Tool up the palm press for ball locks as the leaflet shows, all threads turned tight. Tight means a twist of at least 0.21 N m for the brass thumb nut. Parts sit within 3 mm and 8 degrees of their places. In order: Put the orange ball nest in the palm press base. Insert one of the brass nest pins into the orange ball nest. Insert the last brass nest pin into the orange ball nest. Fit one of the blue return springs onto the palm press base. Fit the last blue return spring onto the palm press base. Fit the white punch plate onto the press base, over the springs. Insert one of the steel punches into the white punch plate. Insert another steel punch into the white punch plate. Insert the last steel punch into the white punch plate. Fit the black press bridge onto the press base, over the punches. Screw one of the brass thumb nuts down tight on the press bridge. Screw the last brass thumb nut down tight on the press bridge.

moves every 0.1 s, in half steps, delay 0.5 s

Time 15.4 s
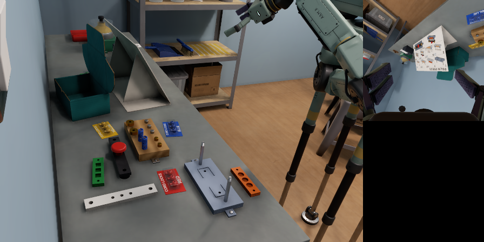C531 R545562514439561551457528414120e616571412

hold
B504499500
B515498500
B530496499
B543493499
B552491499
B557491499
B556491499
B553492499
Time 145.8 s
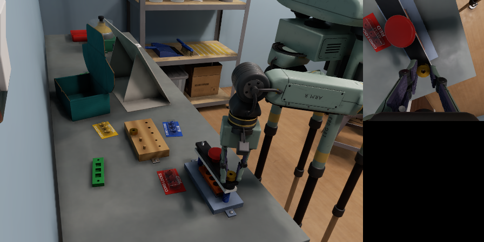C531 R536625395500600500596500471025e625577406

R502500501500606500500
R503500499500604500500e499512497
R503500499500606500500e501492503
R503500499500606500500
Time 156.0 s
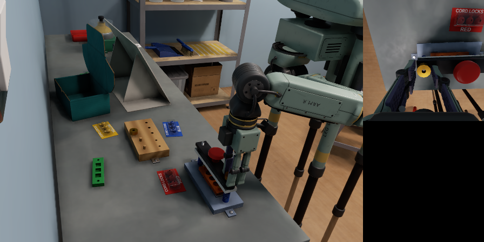C531 R536625396500600500467500594036e624583404

R501500498500402500500
R498500499500396500500
R500500500500392500500e503464511
R500500500500394500500
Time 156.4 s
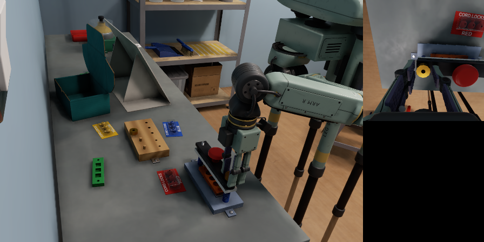C531 R536625396500600500445500584036e624582405

R500500500500396500500
R500500500500394500500
R501500498500396500500
R501500498500394500500
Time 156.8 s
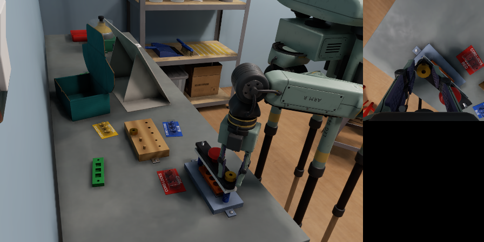C531 R536625395500600500402500522036e625575406

R500498500500392500500e501494503
R500498500500394500500
R500500500500394500500e501506498
R500500500500394500500
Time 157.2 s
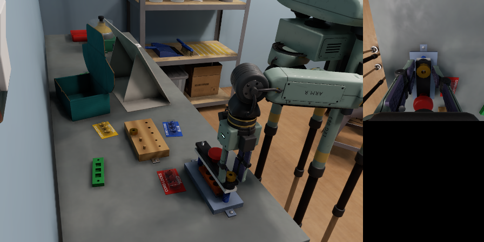C531 R536625395500600500416500446036e625568409

R500502500500396500500e503504499
R503500499500396500500e503506499
R500500500500394500500e502500501
R500500500500392500500e500500500
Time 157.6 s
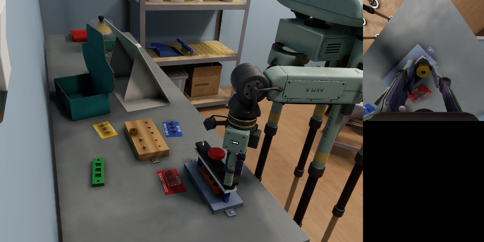C531 R536625395500600500481500402036e625567409

R499500502500394500500e499494502
R500500500500396500500e501506498
R502500501500396500500e500502500
R500500500500394500500e501504498
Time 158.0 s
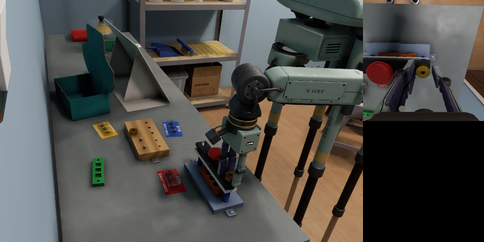C531 R536625395500600500557500418036e626567410

R500498500500392500500e498502499
R499500502500394500500e499496502
R499500502500394500500e498502499
R500500500502392501500
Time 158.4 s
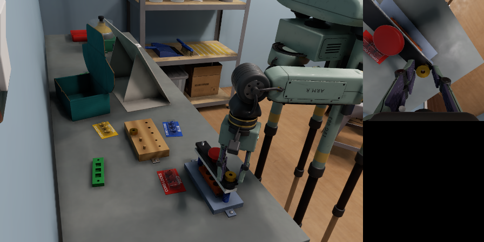C531 R536625395500600500599500483036e626567410

R500500500502396501500
R500500500501418498500e498476508
R500500500501440498500
R500500500500468500500
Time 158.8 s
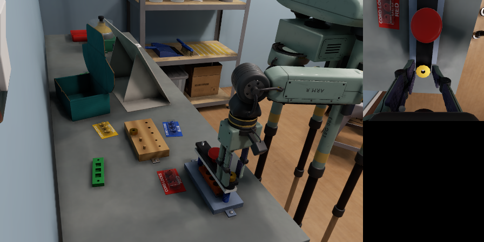C531 R536625396500600499581500559036e626567409

R500500500
R500500500500498500500
R500500500500500500464
hold
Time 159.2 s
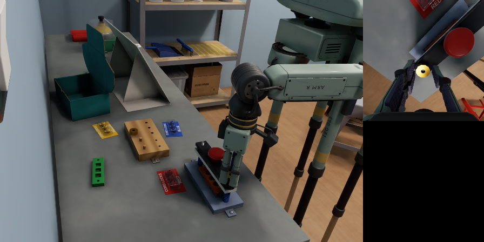C531 R536625396500600500530500595036e625563411

hold
hold
hold
hold
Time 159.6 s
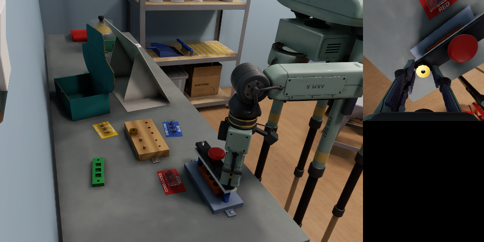C531 R536625396500600500525500597035e625562411

hold
hold
hold
hold
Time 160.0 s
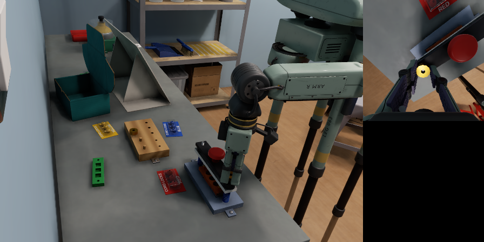C531 R536625396500600500526500597025e625562411

R500500500500530500500
R500500500500562500500
R500500500500584500500
R500500500500596500500
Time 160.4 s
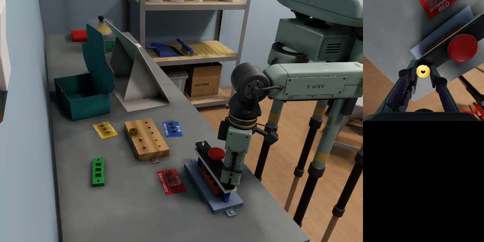C531 R536625396500600500526500597025e625562411

R500500500500602500500
R500500500500602500500
R500500500500602500500
R500502500500604500500e497538487
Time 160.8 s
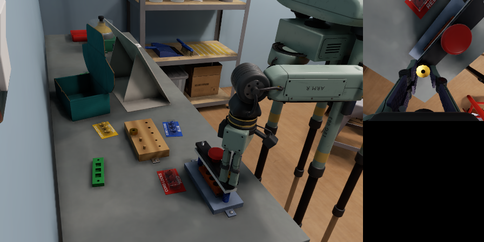C531 R536625395500600500561500579025e626566410

R500502500502600501500
R500502500502604501500
R500502500500606500500
R502502501499604502500e505498503
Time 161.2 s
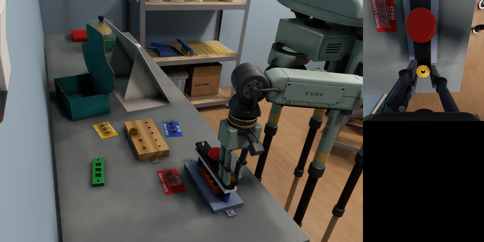C531 R536625395500600500599500513025e625573407

R502502501500602500500
R502502501500602500500e498504499
R502502501500602500500e501492503
R502502501500602500500
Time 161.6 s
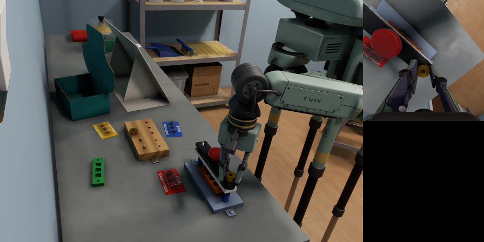C531 R536625395500600500580500440025e624580405

R502502501501604498500e501506498
R502502501501600498500e501488503
R502502501500580500500
R503502499500560500500
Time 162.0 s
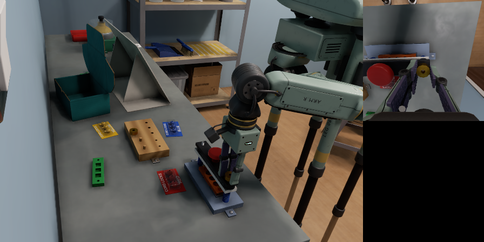C531 R536625395500600500515500401025e625579406

R503502499500546500500
R503502499500540500500
R502500501498538499500
R503500499498536499500e503488504
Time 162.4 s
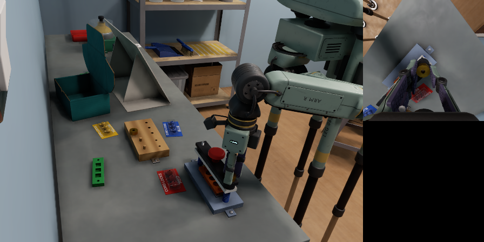C531 R536625395499600500446500416025e625578406

R503500499500536500500e504470509
R503500499500536500500
R503500499500534500500
R503500499500536500500
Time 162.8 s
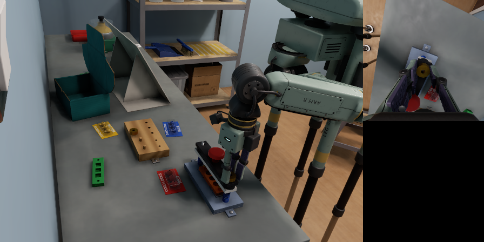C531 R536625395500600500422500438025e624581405

R503500499500536500500
R503500499500536500500
R503500499500536500500
R503500499500536500500
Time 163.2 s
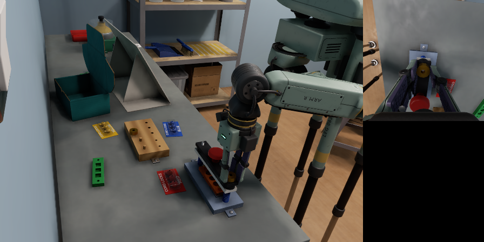C531 R536625395500600500408500461025e625578406

R503500499498536499500e503488504
R503500499498536499500e505474507
R503500499500538500500
R501500498500536500500
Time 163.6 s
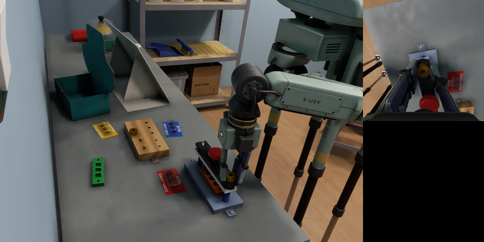C531 R536625396500600500401500488025e625580405

R501500498500528500500
R501500498500518500500
R499500497498514499500
R499500497498512499500
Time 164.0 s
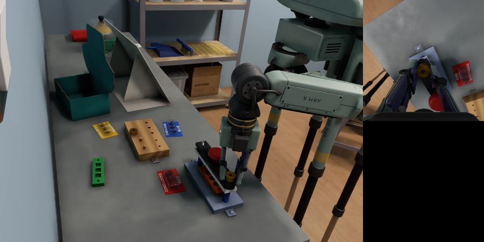C531 R536625396500600500401500515025e625578406

R499500497500512500500
R500500500500498500500
hold
hold
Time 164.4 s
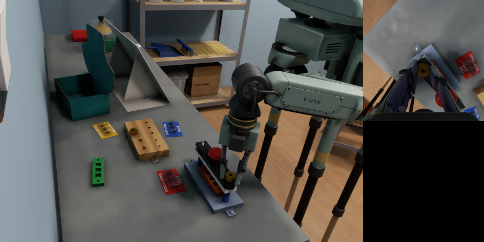C531 R536625396500600501405500531025e625580405

hold
hold
R500500500500508500500
R500500500500518500500
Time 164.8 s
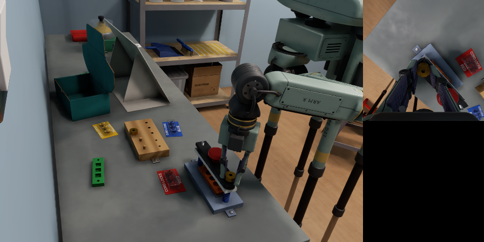C531 R536625396500600500406500533025e625580405

R500500500500524500500
R500500500500524500500e501490503
R498500499500516500500
hold
hold
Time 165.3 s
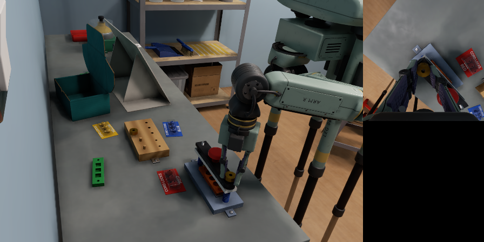C531 R536625396500600501407500538025e625580405

R500500500499504502511
hold
hold
hold
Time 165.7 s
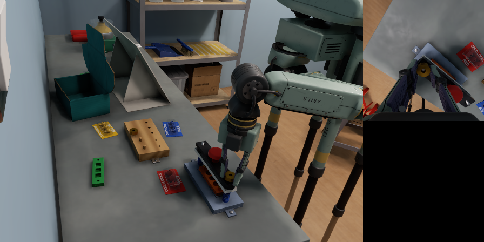C531 R536625396501600501411500546025e625579405

hold
hold
R500482500
R497462501
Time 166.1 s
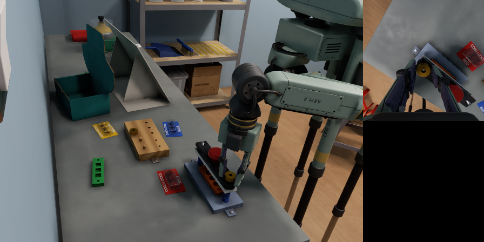C531 R536625396500600500412500548036e625579405

R488448510497498501503
R476446524493496505503
R460458538485492512500
R447472551478486520500
R442484556479482523500
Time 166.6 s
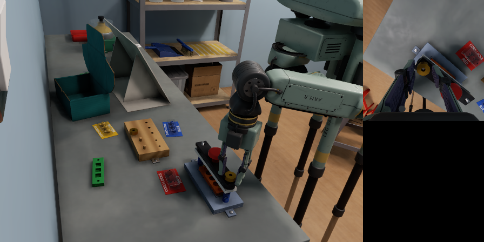C531 R536621396500600500412500548036e624577406

R442490556485478524500
R439494561497472523500
R433496569506468519500e448470496
R428500573511468514500e427486485
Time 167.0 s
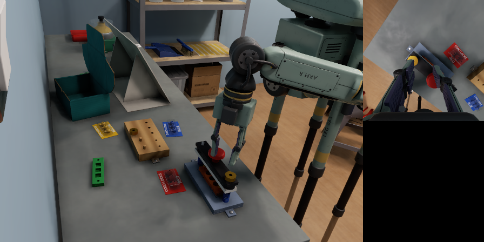C531 R528612404491599489409497542039e621571406

R425502576513468514500e410508478
R426506574516466513500
R425506576517466511500e411494494
R425508576517466511500e403514492
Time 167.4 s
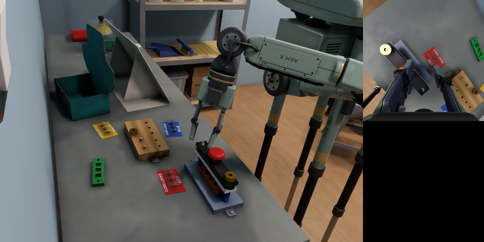C531 R514611417479596481404484523039e614565406

R427514575517466511500e405520496
R428518573518466509500
R428520573517466506500
R436526566516470499500
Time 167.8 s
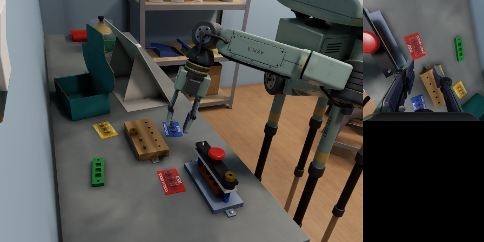C531 R497611434475596485404474497039e593564403

R445532559517472489500
R451540551515476479500
R459544544512482472500
R468552535509486473500
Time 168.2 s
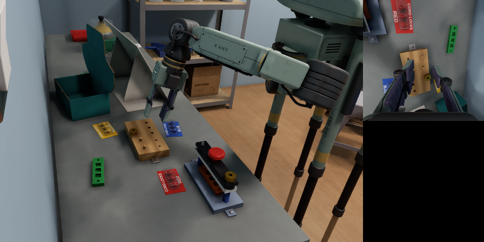C531 R481615451472596490410470468039e572565405

R478554525505490478500
R488548514503496486500
R495534506
R497518501500500500500
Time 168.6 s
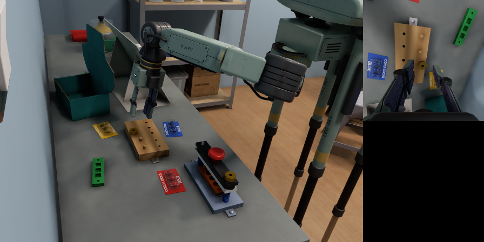C531 R470623462488599497414488450039e552567412

hold
hold
hold
R497514496503500499500
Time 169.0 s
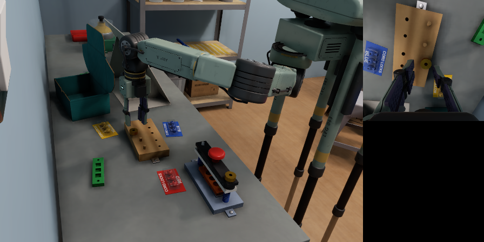C531 R467634466500600500416500446039e542572415

R493530492
R495534493
R498526499
R500514500
hold
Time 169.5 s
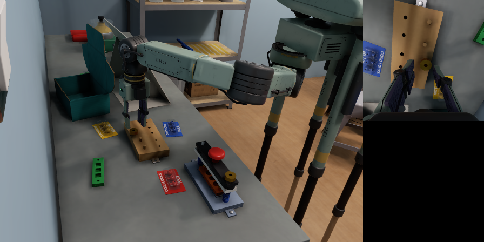C531 R467634466500600500416499446039e542573415

hold
R500498500500500500461
hold
R500500500
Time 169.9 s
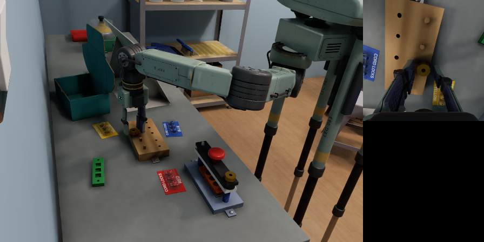C531 R466641465500600501416500446039e541576415

hold
hold
hold
hold
hold
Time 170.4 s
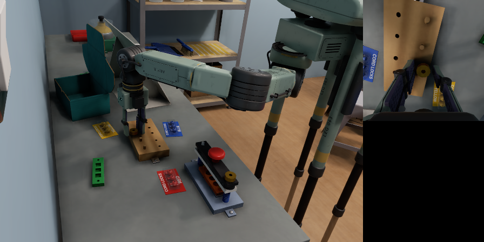C531 R466641465500600501416500446032e541576415

hold
hold
R500482500
R501462498499498502500
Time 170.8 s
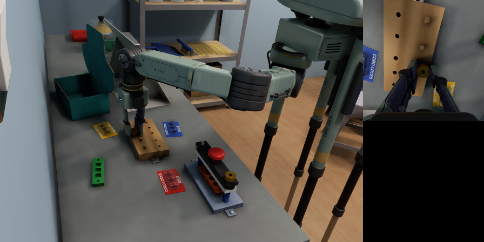C531 R466641465500600501416500446025e541576415

R505444496498494508500
R511438492498490517500
R520438488497484523500
R526444484496480525500e565472475
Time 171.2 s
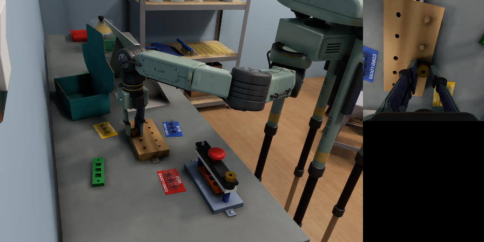C531 R466641465500600501416500446025e541575415

R531454480498476526500e563502470
R538458475499472524500e567512467
R548464468502468517500e572498474
R556470466504466509500
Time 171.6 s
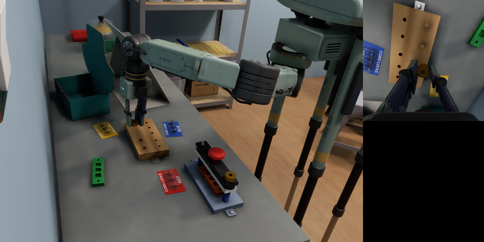C531 R468628463491600499420492441025e550568412

R564474463505464503500
R565480462507464499500
R569486459507464499500
R569490459505464498500
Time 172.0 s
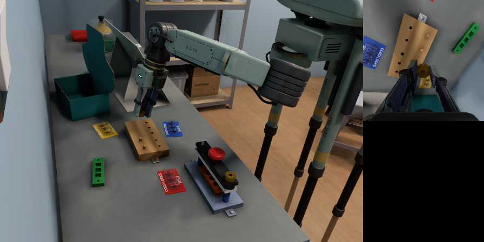C531 R475618459473596494436477427025e565567406

R569494459507464495500
R567498462509466491500
R563502465511466488500
R559504468512468481500
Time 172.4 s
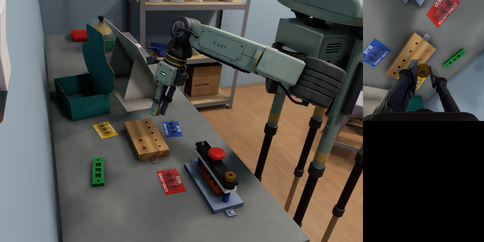C531 R489613450472595490459479411025e582565403

R555506468514474478500
R554514469514476478500
R550526472512480481500
R544536476510486485500
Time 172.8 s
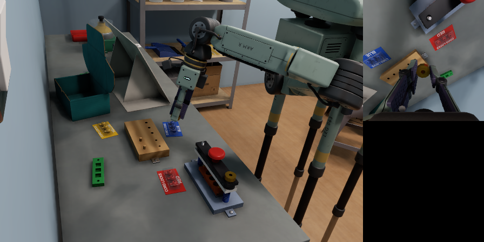C531 R504612442478597490483486402025e597565403

R528538485
R510530494502498496500
R503516499
R500504500
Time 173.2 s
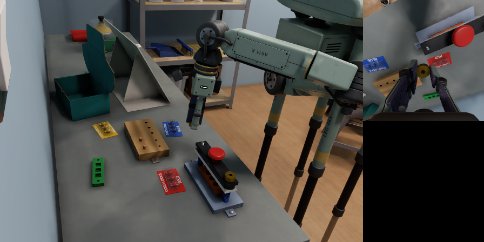C531 R517614435494600497502497400025e604566403

hold
hold
R498500499
R498502499
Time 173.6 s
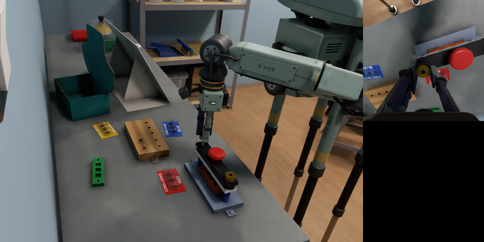C531 R522622432500600500507500400025e607569403

R497506501
R497508501
R498510499
R500510500
R500500500
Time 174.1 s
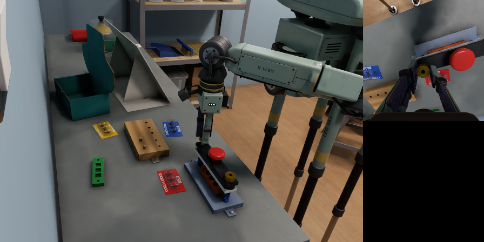C531 R522622432500600500507500400025e607569403

hold
hold
hold
hold
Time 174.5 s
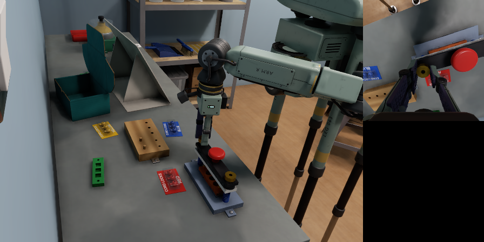C531 R521624432500600500507500400025e606570402

hold
R500496500
R500494500
hold
